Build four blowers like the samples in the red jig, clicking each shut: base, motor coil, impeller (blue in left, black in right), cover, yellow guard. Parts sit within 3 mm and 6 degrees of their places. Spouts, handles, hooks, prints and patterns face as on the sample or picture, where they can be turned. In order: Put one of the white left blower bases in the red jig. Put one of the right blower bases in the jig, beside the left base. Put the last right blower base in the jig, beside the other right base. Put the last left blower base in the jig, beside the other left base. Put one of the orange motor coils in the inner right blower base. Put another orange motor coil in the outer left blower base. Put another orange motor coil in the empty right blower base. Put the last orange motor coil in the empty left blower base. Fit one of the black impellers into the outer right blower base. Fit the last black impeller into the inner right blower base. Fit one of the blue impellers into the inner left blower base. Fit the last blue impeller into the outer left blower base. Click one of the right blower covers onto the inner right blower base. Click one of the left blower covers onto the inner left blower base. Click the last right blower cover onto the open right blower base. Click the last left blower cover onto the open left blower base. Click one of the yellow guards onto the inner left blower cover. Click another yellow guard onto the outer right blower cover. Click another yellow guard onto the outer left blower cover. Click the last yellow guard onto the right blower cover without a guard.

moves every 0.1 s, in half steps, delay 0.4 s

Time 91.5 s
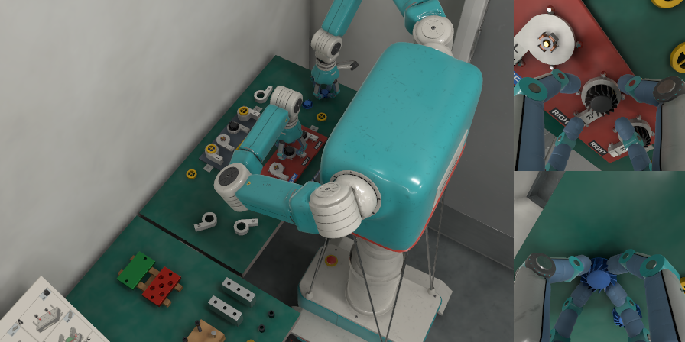C556 R529896592501600500436500423024t500481621i519500621m500518621r481500621e566789623 L499890533501600500410500543049t500531623i531500623m500469623r469500623e468840468

R439476385500502500500e402502438 L410498413500478500500
R440490384e403514430 L411498412500478500500e474496395
R440496384e410520421 L411496412500476500500
R441498385498502501500e420524419 L412498414500478500500
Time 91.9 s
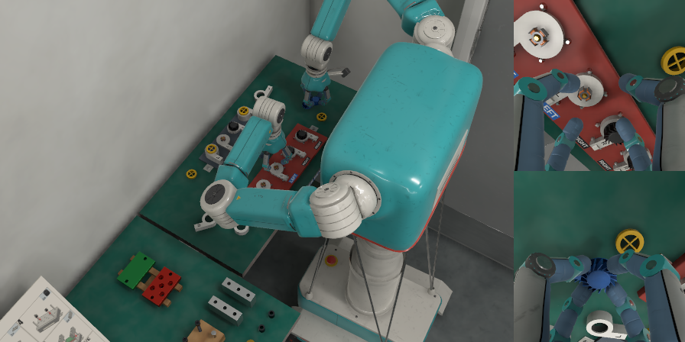C556 R519887575501600500436500423024t500481621i519500621m500518621r481500621e556785618 L486888521501600501406500533051t500532623i532500623m500468623r468500623e461839456

R440496384e427520411 L412498414498478501500
R442498390500502500500 L415498417498478501500
R450500402 L424504425500482500500
R459496419 L439508440501486502500
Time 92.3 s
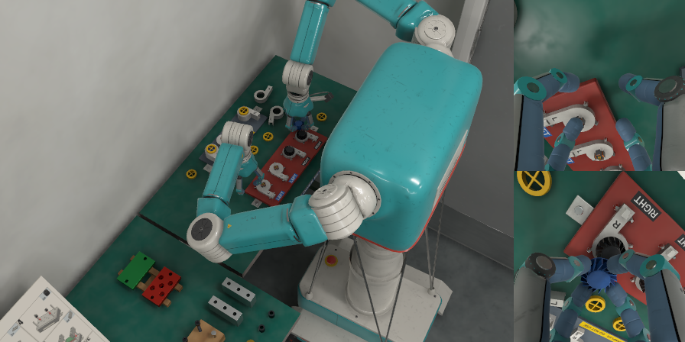C556 R505885550501600500435501424024t500481621i519500621m500518621r481500621e535787602 L466888502501600501401501516051t500532623i532500623m500468623r468500623e454838432

R472496447 L459508460500488500500
R485498469 L476506475500492500500
R493498486 L488502489
R499498496
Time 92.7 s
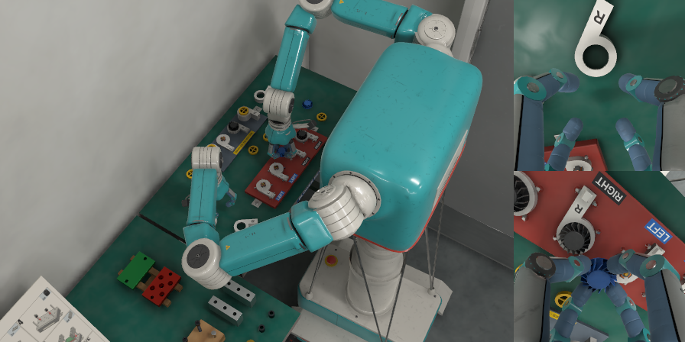C556 R493885527501600500434501425024t500481621i519500621m500518621r481500621e521792583 L448889485501600501400501501051t500532623i532500623m500468623r468500623e453833413

hold
hold
hold
R502502499
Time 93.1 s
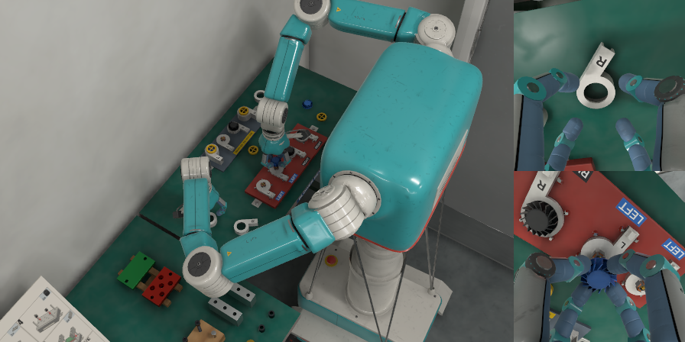C556 R490885521501600500434501425024t500481621i519500621m500518621r481500621e518795576 L443890480501600501400501496051t500532623i532500623m500468623r468500623e454832408

R503508501
R503514501
R502518499
R502518499
R502514499
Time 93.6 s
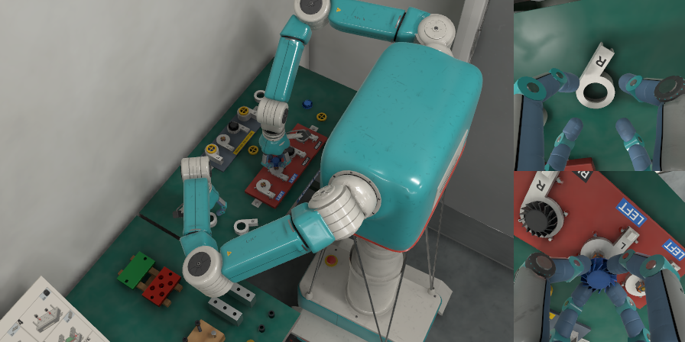C556 R490886521501600500434501425024t500481621i519500621m500518621r481500621e518795576 L443890480500600501400500496051t500532623i532500623m500468623r468500623e454832408

R502512499
R502510499
R500506500
hold
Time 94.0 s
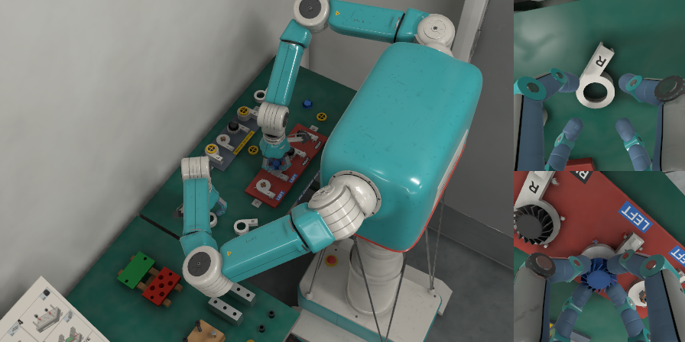C556 R490890521501600500434501425024t500481621i519500621m500518621r481500621e517798575 L443890480500600501400500496051t500532623i532500623m500468623r468500623e454832408

hold
hold
R502502499
R502508499e497502492
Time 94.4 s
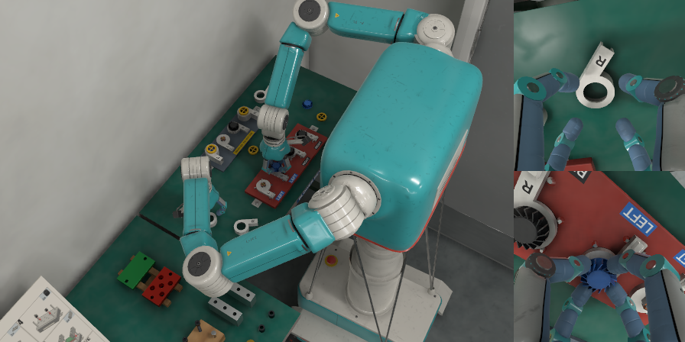C556 R490892521501600500434501425024t500481621i519500621m500518621r481500621e517800575 L443890480500600501400500496051t500532623i532500623m500468623r468500623e454832408

R503514501
R503520501
R503526501
R504528502 L500498500
R504528502
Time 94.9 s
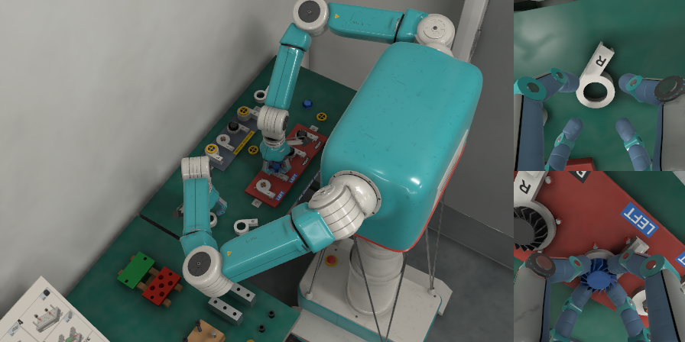C556 R490893521501600500434501425024t500481621i519500621m500518621r481500621e517800574 L443890480500600501400500496051t500532623i532500623m500468623r468500623e454832408

hold
hold
R503516501t500509496i486500494m500486494r514500494
R503506501t500500501i499500500m500499500r501500500
R503500501t500499500i501500500m500501500r499500500
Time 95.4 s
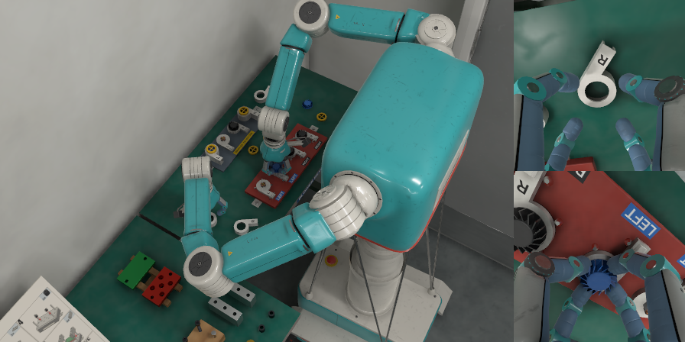C556 R490894521500600500434500425024t500481621i518500621m500518621r482500620e517800574 L443890480500600501400500496051t500532623i532500623m500468623r468500623e454832408

R503496501t500498500i502500500m500502500r498500500
R502494499t500497500i503500500m500503500r497500500
Rt500497500i503500500m500503500r497500500
R502490499
R501482502t500497501i504500501m500505501r496500501
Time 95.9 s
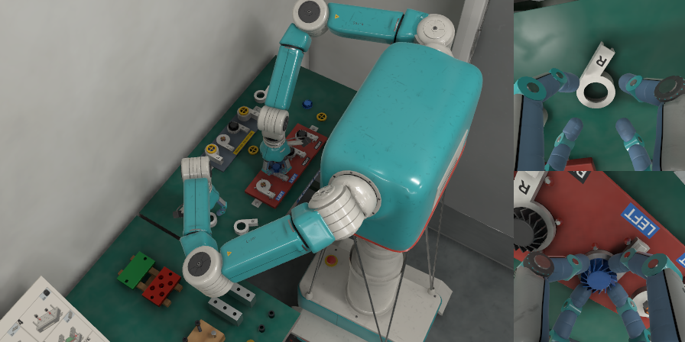C556 R490893521501600500434501425028t500479621i521500621m500520621r479500621e517800574 L443890480500600501400501496051t500532623i532500623m500468623r468500623e454832408

R505470511t500496501i505500501m500505501r495500501
R511462524t500496501i505500501m500505501r495500501
R520468549r497500501
R528478572t500498501i502500501m500502501r498500501e530470560
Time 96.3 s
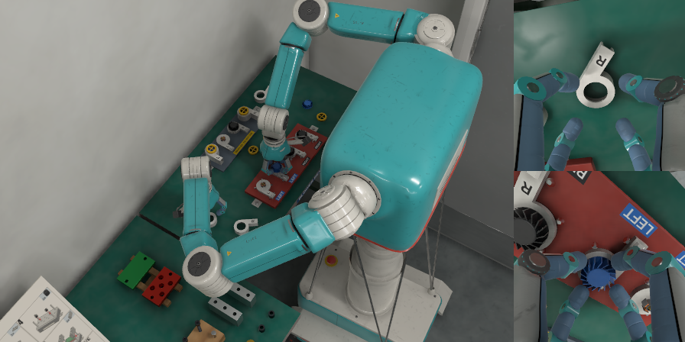C556 R490892521501600500434501425034t500476622i523500621m500523621r476500621e517800575 L443890480500600501400500496051t500532623i532500623m500468623r468500623e454832408

R538488597m500502501e544472578
R544496610500498500500e556474585
R548500617
R549498618500498500500
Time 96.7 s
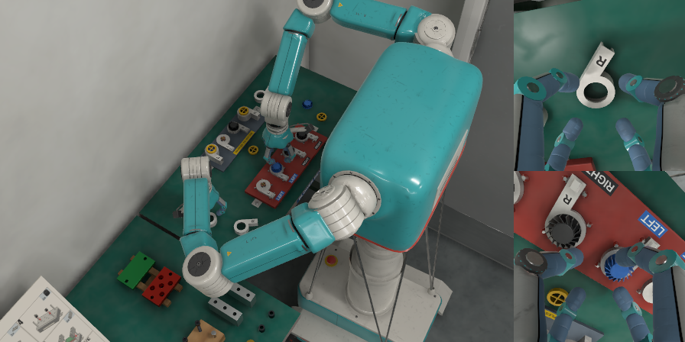C556 R493885529501600500434500425043t500472623i528500622m500528622r472500622e520794581 L443890480500600501400500496051t500532623i532500623m500468623r468500623e454832408

R548500617
R546504613502498499500e579488565
R540512601e569494550
R532520582500498500500e556504537
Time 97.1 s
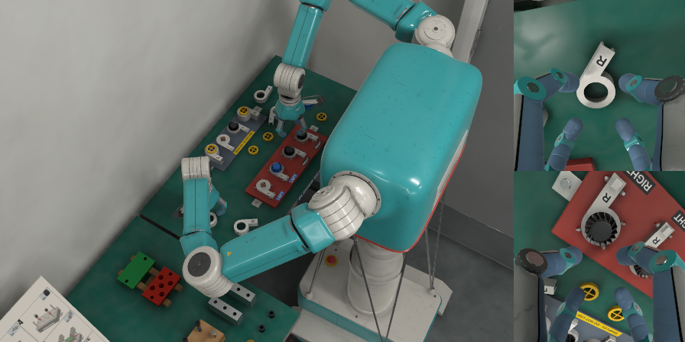C556 R503885553500600500435500424045t500471623i529500623m500529623r471500623e532788599 L443890480501600501400501496051t500532623i532500623m500468623r468500623e454833408

R523520557e533506521
R513512534e520504513
R507504514
hold
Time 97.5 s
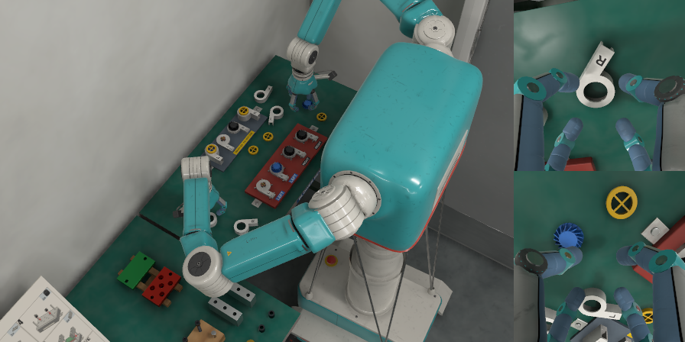C556 R512887577501600500436500423045t500471623i529500623m500529623r471500623e549786614 L443890480500600501400500496051t500532623i532500623m500468623r468500623e454832408

hold
hold
R502504499t500501500m500499500
R503510501t500505498i494500498m500494498r506500498
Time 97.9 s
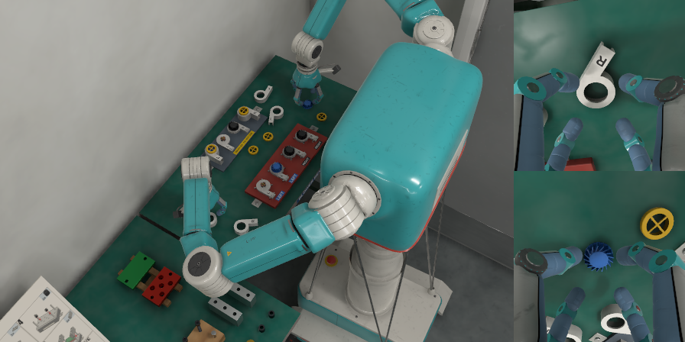C556 R515890584501600499436500423045t500471623i529500623m500529623r471500623e555787618 L443890480500600501400501496051t500532623i532500623m500468623r468500623e454832408

R503518501t500501500i499500500m500499500r501500500
R503522498
R503522498
R503518501
R503512501
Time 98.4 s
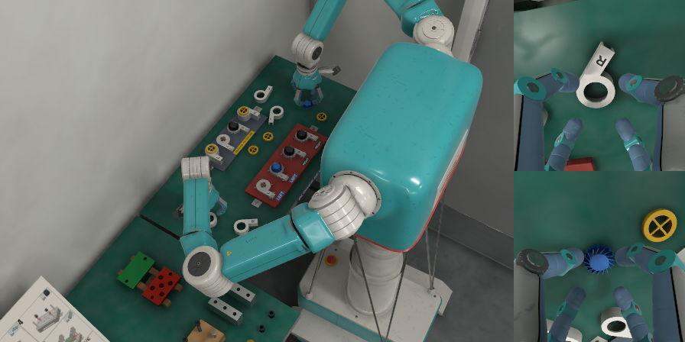C556 R515891584501600500436500423040t500473622i527500622m500527622r473500622e555788618 L443890480500600501400500496051t500532623i532500623m500468623r468500623e454832408

R502506499
hold
hold
hold
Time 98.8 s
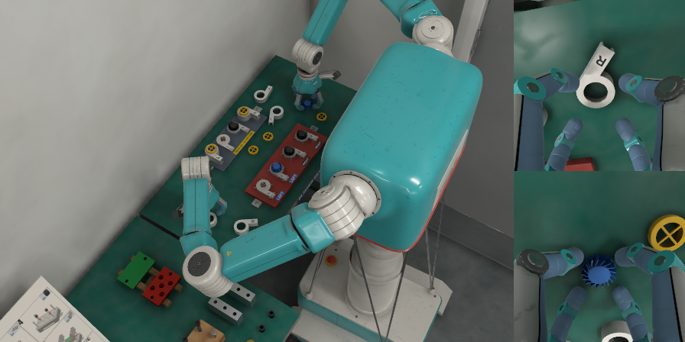C556 R515897584501600500436500423043t500472623i528500623m500528623r472500623e553792617 L443890480500600501400500496051t500532623i532500623m500468623r468500623e454832408

R500498500t500509500i492500500m500492500r507500500
Rt500505499i496500499m500496499r504500499
Rt500510496i486500495m500486495r513500495
R502498499t500505500i495500500m500495500r504500500
Rt500500501i501500501m500501501
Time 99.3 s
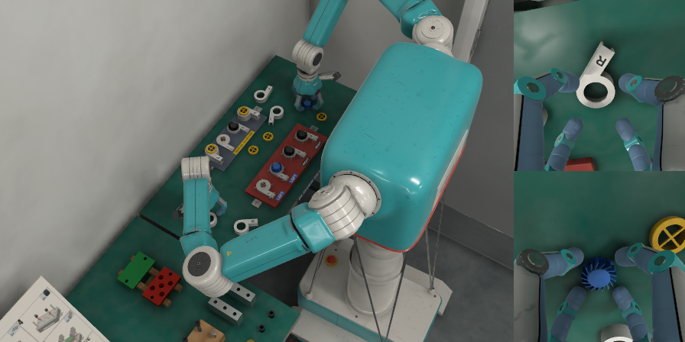C556 R515897584501600500436500423042t500472623i528500623m500528623r472500623e553793617 L443890480500600501400500496051t500532623i532500623m500468623r468500623e454832408

Rt500504498i493500497m500493497r506500498
Rt500513492i480500489m500480489r519500490
R501498497t500519488i472500482m500472482r527500482
R498488489t500518490i474500484m500474484r526500484
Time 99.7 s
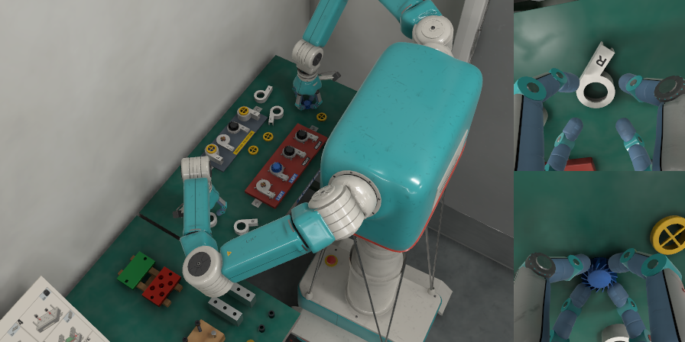C556 R515897584501600500436500423027t500480623i520500622m500521622r479500622e553793617 L443890480500600501400500496051t500532623i532500623m500468623r468500623e454832408

R492478477i475500485r525500485
R481462457
R473448437
R465450418e446476459
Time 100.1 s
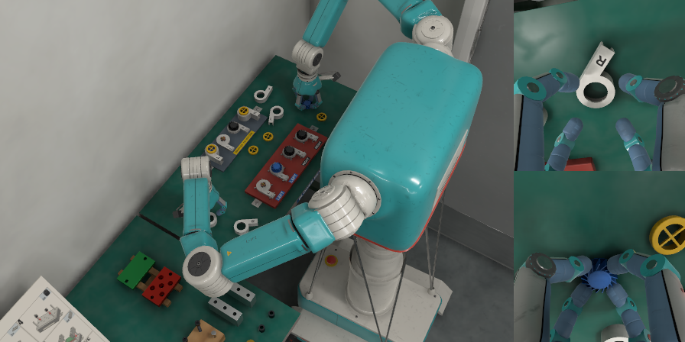C556 R515897583501600500436500423024t500482621i519500621m500519621r481500621e553793617 L443890480500600501400500496051t500532623i532500623m500468623r468500623e454832408

R458460403500502500500e433482446
R455476395
R455490395
R456496397
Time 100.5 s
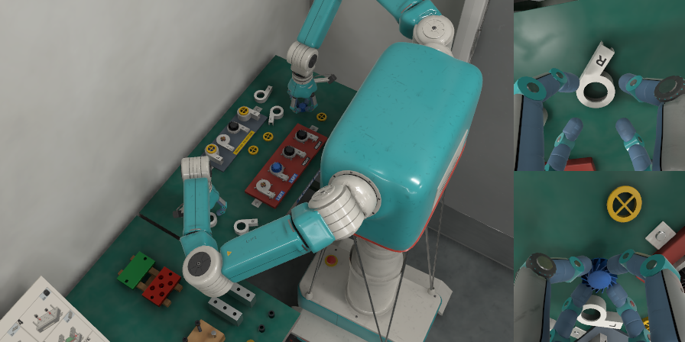C556 R510889572500600500436500423024t500481621i519500621m500519621r481500621e548789614 L443890480500600501400500496051t500532623i532500623m500468623r468500623e454832408

R455496395500502500500e436514418
R455498395
R455498395
R456498397498502501500
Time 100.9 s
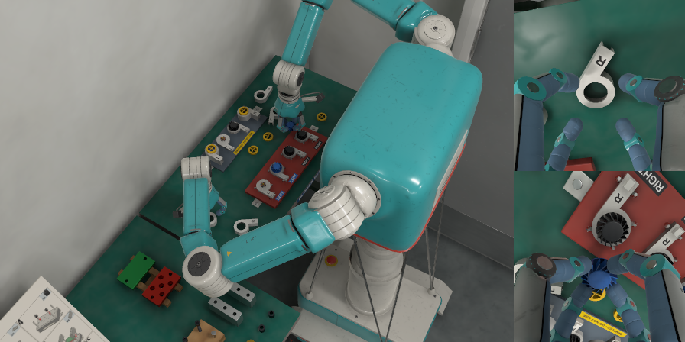C556 R500885550501600500435500424024t500481621i519500621m500519621r481500621e533789601 L443890480500600501400500496051t500532623i532500623m500468623r468500623e454832408

R458498400
R463498412
R469498427e480512427
R480496451e489508450
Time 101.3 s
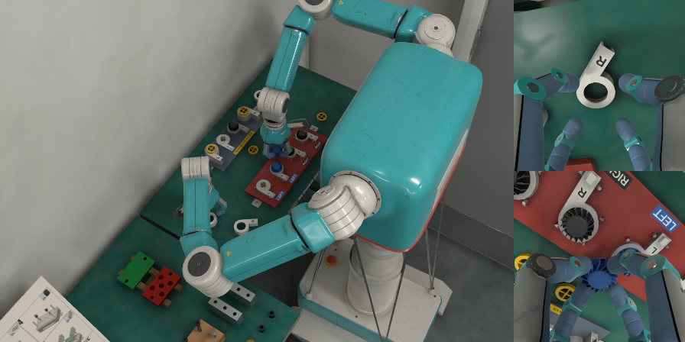C556 R489885527501600500435501424024t500481621i519500621m500519621r481500621e521793583 L443890480500600501400500496051t500532623i532500623m500468623r468500623e454832408

R487496470e494506468
R496498486e497502485
R499498496501502502500e498504494
Re500502500
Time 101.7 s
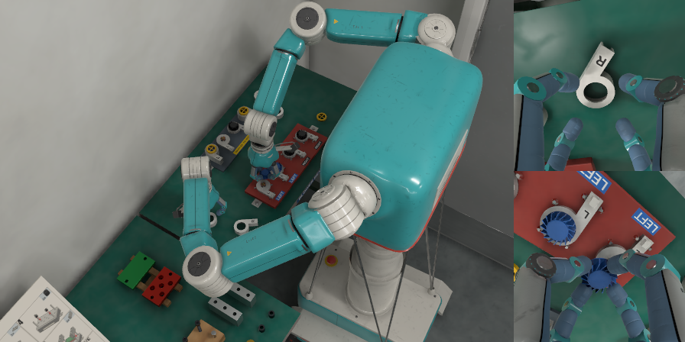C556 R481885509501600500434500425024t500481621i519500621m500519621r481500621e515798565 L443890480500600501400500496051t500532623i532500623m500468623r468500623e454832408

hold
hold
R501500502 L503502498
R500506500 L503508498
